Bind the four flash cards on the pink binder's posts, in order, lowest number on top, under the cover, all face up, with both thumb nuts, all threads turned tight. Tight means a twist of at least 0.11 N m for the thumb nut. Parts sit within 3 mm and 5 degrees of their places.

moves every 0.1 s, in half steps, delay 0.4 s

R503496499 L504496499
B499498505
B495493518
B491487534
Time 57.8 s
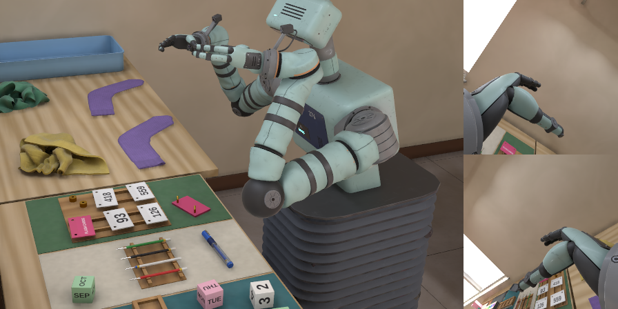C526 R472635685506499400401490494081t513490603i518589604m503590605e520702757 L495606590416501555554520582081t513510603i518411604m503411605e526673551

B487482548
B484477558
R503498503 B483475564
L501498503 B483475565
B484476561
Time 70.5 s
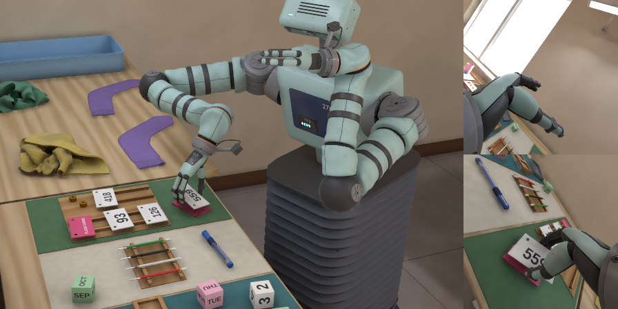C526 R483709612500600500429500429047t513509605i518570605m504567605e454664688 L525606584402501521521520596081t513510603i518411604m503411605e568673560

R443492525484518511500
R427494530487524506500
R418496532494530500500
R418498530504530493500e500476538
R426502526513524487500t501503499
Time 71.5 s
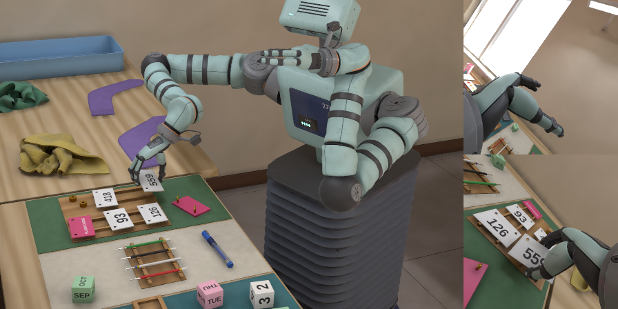C526 R454705623496600494410494456047t513509604i518570605m504567605e453657707 L525606584402501521521520596081t513510603i518411604m503411605e568673560

R502516501t500501500
R502510501
R502504501
Rt500503500i500498500
Ri500497500
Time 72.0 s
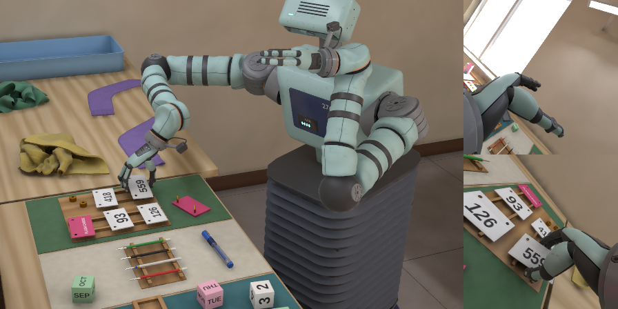C526 R449711625500600500409500460048t514509604i518571605m504567605e453659708 L525606584402501521521520596081t513510603i518411604m503411605e568673560

Rt500504500m500499500
Rt500503500
Rt500502500i500499500
R504498501t500501500m500501500
Rt500499500i500501500
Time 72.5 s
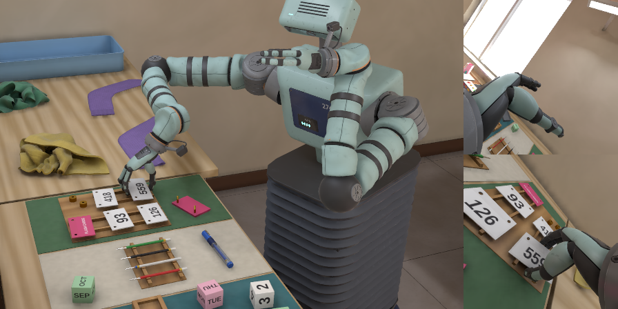C526 R449713625500600500409500460047t513509604i518570605m504567605e453660708 L525606584402501521521520596081t513510603i518411604m503411605e568673560

R502498501t500498500i500501500m500502500
R502500501t500497500i500502500m500503500
Rt500497500i500503500m500503500
Rt500495500i500506500m500507500
Ri500504500m500507500
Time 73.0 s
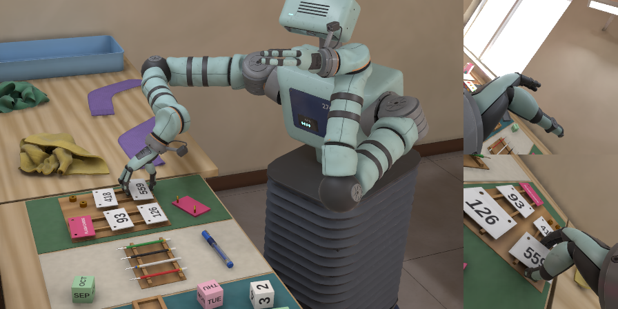C526 R449713625500600500409500459048t513508604i518571605m504567605e453660708 L525606584402501521521520596081t513510603i518411604m503411605e568673560

Ri500502500
hold
hold
hold
Rt500507500i500495500m500495500
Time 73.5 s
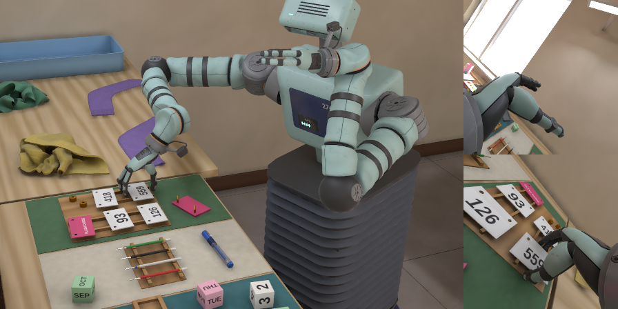C526 R449714625500600500409500459060t513503604i518576605m503575605e453660708 L525606584402501521521520596081t513510603i518411604m503411605e568673560

hold
Ri500495500m500495500
Ri500498500m500499500
Rt500504500i500498500
Rt500505500i500498500m500499500
R502494501
R502486501i500497500m500498500
R504476499
R509464499497498501500
R520462496494494506500
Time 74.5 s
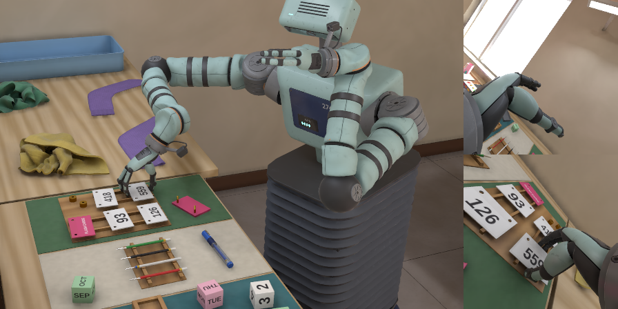C526 R449714625500600500409500459051t513508604i518572605m503572605e453660708 L525606584402501521521520596081t513510603i518411604m503411605e568673560

R539466490488490511500
R559474482485484514500
R575486476485476514500
R585496473493472508500
R588498470506472500500
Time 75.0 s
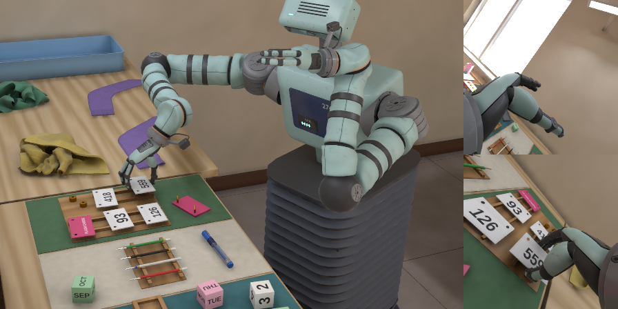C526 R451707624498600497410497458051t513508604i518572605m503572605e453657708 L525606584402501521521520596081t513510603i518411604m503411605e568673560

R580498470513474494500
R565500475516480490500
R550504483516486490500
R536506487511490491500
R524510491506494494500
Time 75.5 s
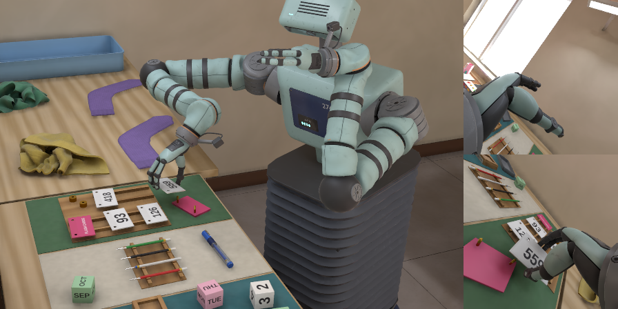C526 R470704617491599489422486439051t513508604i518572605m503572605e453661700 L525606584402501521521520596081t513510603i518411604m503411605e568673560

R514514496503498497500
R506512500
R502506501
R501502503
hold
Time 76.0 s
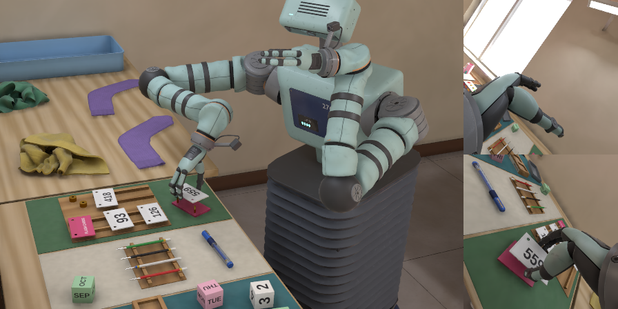C526 R483707612499600500429499429051t513508604i518572605m503572605e454662688 L525606584402501521521520596081t513510603i518411604m503411605e568673560

R502498501
hold
hold
hold
hold
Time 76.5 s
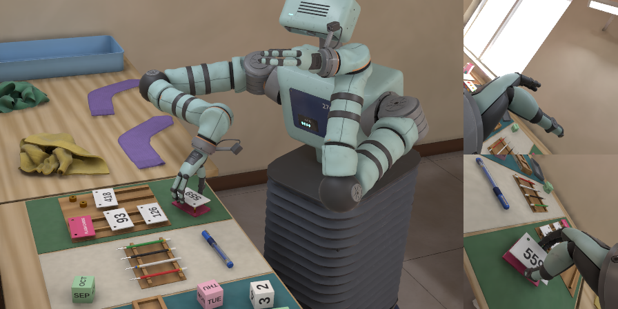C526 R483709612500600500430500429051t513508604i518572605m503572605e454664688 L525606584402501521521520596081t513510603i518411604m503411605e568673560

hold
R503498503t500506500i500496500m500498500
R503498505499498502500t500507500m500497500
R501500503
R502504501500498500500
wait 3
R501498503
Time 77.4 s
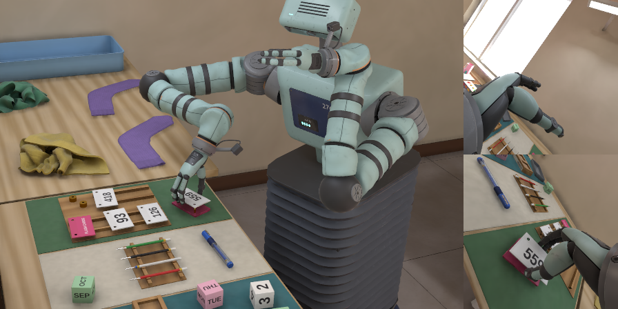C526 R483710612499600500430499428050t513509604i518571605m503572605e454665688 L525606584402501521521520596081t513510603i518411604m503411605e568673560

R501500503
R503502503
R504504501
R502506501
R502508501
R502510501
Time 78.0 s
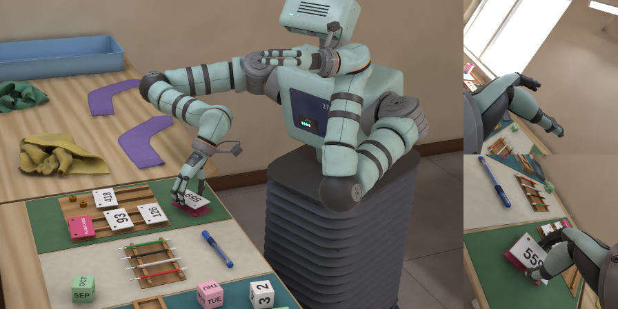C526 R483711613499600500431500428050t513509604i518571605m503572605e454665689 L525606584402501521521520596081t513510603i518411604m503411605e568673560

R502510501
R502508501
hold
R502500501
R502498501
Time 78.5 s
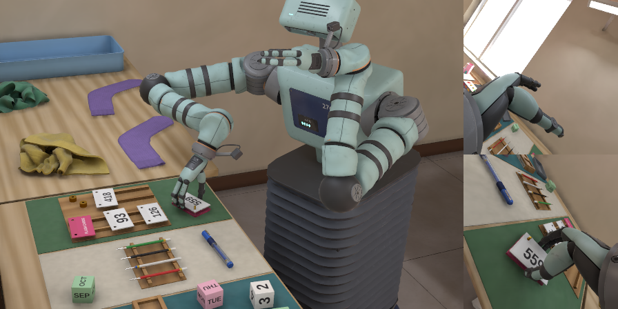C526 R483713613499600500431500428050t513509604i518571605m503572605e454667689 L525606584402501521521520596081t513510603i518411604m503411605e568673560

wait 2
Rt500505500m500498500
Rt500502500i500499500m500499500
Rt500499500i500501500m500501500
Rt500499500i500502500m500502500
Rt500498500i500502500m500502500
Rt500498500i500503500m500503500
Rt500496500i500503500m500503500
Rm500502500
hold
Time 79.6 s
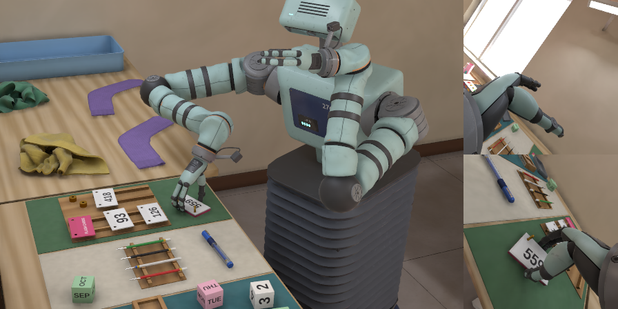C526 R483715612500600500431500428053t513507604i518573605m503573605e454668689 L525606584402501521521520596081t513510603i518411604m503411605e568673560

hold
R502494501
R502486501
R501474503
R499462502497502501500
R493454502494504504500
R478454503488506511500
R462462506480510516500
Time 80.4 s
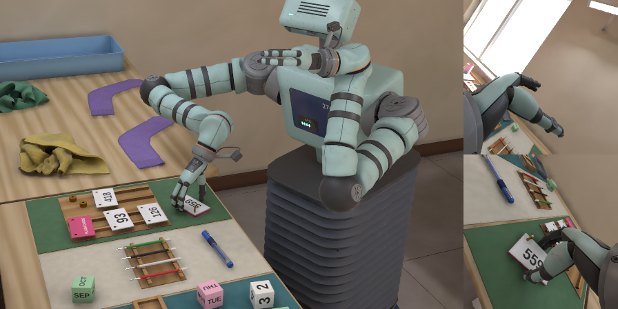C526 R483714612499600500431500428060t513503604i518576605m503576605e454668689 L525606584402501521521520596081t513510603i518411604m503411605e568673560

R445476507475514517500
R430490506473518516500e497504547
R415496508477524511500
R405498506484528505500
R399498505492528497500
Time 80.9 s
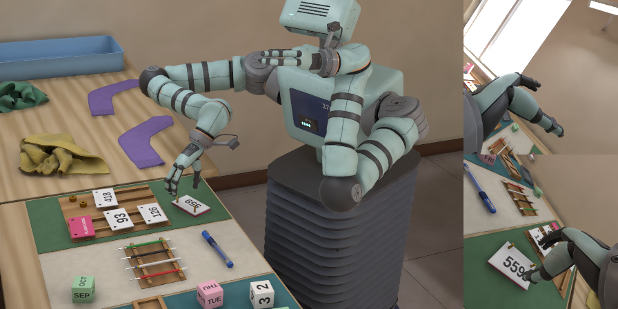C526 R478704613492599491428488432060t513503604i518576605m503576605e453662693 L526606584402501521521520596081t513510603i518411604m503411605e568673560

R400496503502528488500
R409496501512524483500
R420496501519520481500
R433496499521516482500
R448500499518512483500
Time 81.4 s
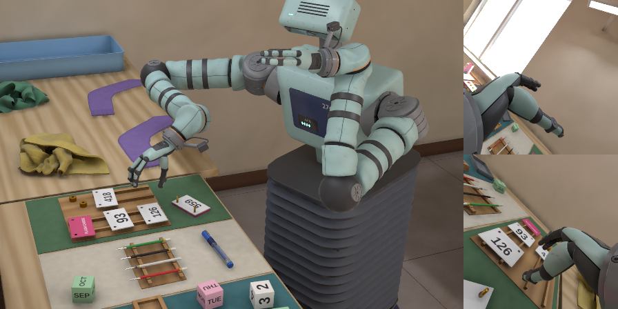C526 R453703614481596478416472454060t513503604i518576605m503576605e453662704 L525606584402501521521520596081t513510603i518411604m503411605e568673560

R461506502515508488500
R472510501511504493500
R485512499505502497500
R496514501
R502510501
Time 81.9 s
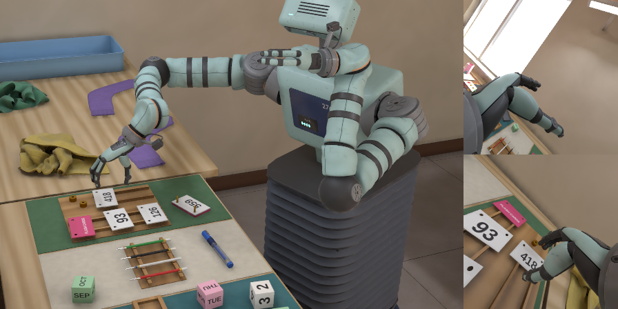C526 R432703615496600495406495467060t513503604i518576605m503576605e452658701 L525606584402501521521520596081t513510603i518411604m503411605e568673560

R504504501
R504500501
R502498501
hold
hold
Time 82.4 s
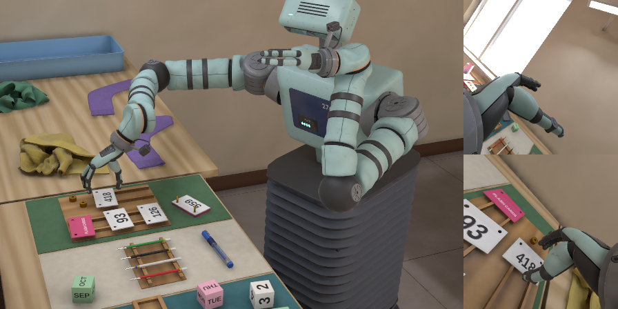C526 R428707615500600500405500469060t513503604i518576605m503576605e453660698 L525606584402501521521520596081t513510603i518411604m503411605e568673560

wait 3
R502506501
R502516501
R502518501
R504516501499500497500
R504510501
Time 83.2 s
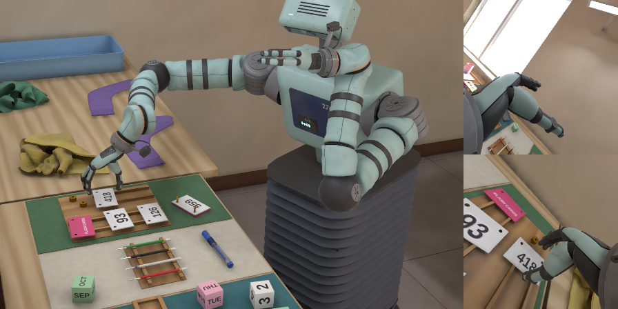C526 R428708615499600500405499469060t513503604i518576605m503576605e453660698 L525606584402501521521520596081t513510603i518411604m503411605e568673560

R502506501
hold
hold
hold
Rt500505500i500495500m500495500
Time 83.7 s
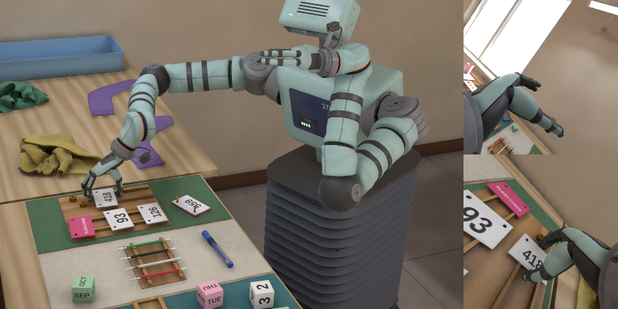C526 R428713615500600500405500469060t513503604i518576605m503576605e453663698 L525606584402501521521520596081t513510603i518411604m503411605e568673560

hold
Rt500505500i500495500m500495500
Ri500498500m500499500
Rt500504500
Ri500498500m500499500
R502494501
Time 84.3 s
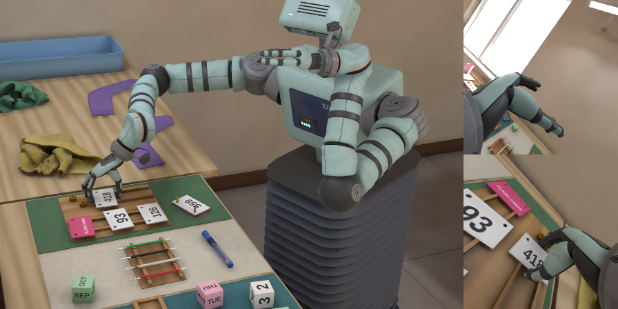C526 R428714615501600500405500469053t513507604i518572605m503572605e453663698 L525606584402501521521520596081t513510603i518411604m503411605e568673560

R502486501i500497500m500498500
R504476501499500502500t500504500e499486496
R506464500
R515456501494498504500
R527460501488494511500
R544468502482490517500
R558480502479488518500
R569488502481484519500
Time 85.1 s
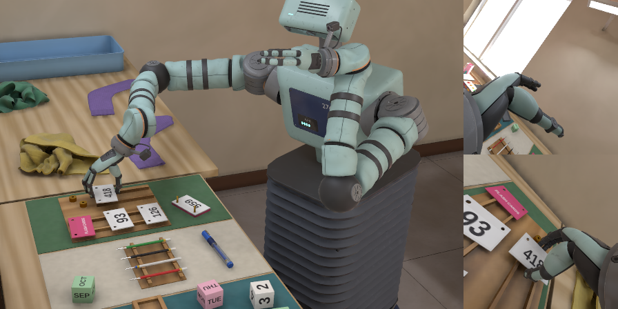C526 R428709615500600499405500469051t513507604i518571605m503571605e453660699 L525606584402501521521520596081t513510603i518411604m503411605e568673560

R580494499484480518500
R587498499489478515500
R594500497498476512500
R594498495507476504500
R590496496515476494500e499498464
